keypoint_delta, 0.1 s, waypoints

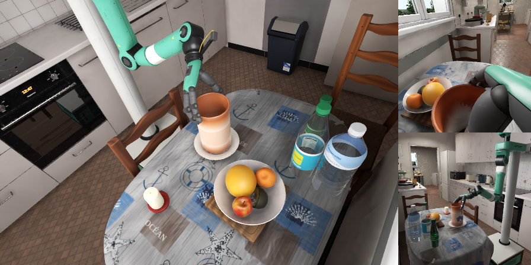R -38 538 581, 46 80 -37, -61 -1 -79, 119, tips 21 -8 152, 30 138 148, 4 133 154. Camera 748, -12 75 65, 99 15 0

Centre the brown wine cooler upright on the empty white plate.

R499507504494499488508497506t500519502i499480506m503476502
